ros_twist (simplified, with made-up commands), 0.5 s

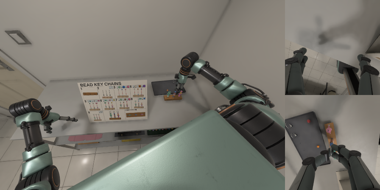R 412 -464 942, 0 -1 -100, -87 50 -1, 0, tips 0 -6 145, 12 4 146, -12 4 146. L 522 339 877, 0 0 -100, 0 -100 0, 126, tips 0 75 145, 12 -74 147, -12 -74 147. Base. Camera 118 -33 1486, 52 -26 -81, -44 -90 0

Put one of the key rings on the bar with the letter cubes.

right_twist: {linear: {x: -0.006, y: 0.004, z: -0.017}, angular: {x: 0.01, y: 0.00, z: 0.04}}
right_gripper: {position: 0.000}
right_thumb: {thumb_x: 0.000, thumb_y: 0.000, thumb_z: 0.000}
right_index: {index_x: 0.000, index_y: 0.000, index_z: 0.000}
right_middle: {middle_x: 0.000, middle_y: 0.000, middle_z: 0.000}
left_twist: {linear: {x: 0.001, y: 0.000, z: -0.001}, angular: {x: 0.00, y: 0.00, z: 0.00}}
left_gripper: {position: 0.126}
left_thumb: {thumb_x: 0.000, thumb_y: 0.000, thumb_z: 0.000}
left_index: {index_x: 0.000, index_y: 0.000, index_z: 0.000}
left_middle: {middle_x: 0.000, middle_y: 0.000, middle_z: 0.000}
cmd_vel: {linear: {x: 0.000, y: 0.000}, angular: {z: 0.000}}
